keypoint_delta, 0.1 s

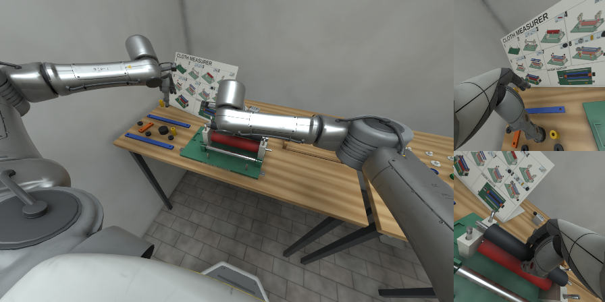R 33 421 511, 0 100 0, 35 0 94, 29, tips 15 28 134, 25 73 135, 7 74 135, -11 74 131. L -253 356 660, 1 100 0, 8 0 -100, 101, tips 9 8 133, 25 -107 136, 7 -111 135, -11 -44 71. Base. Camera 540, 0 73 68, 100 0 0

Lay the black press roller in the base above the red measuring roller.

R499504499506500515496500487t502537485i498480493m499488496r499493498 L500500500500500495499500504t499501500i500496498m500500500r500500500 B500500500
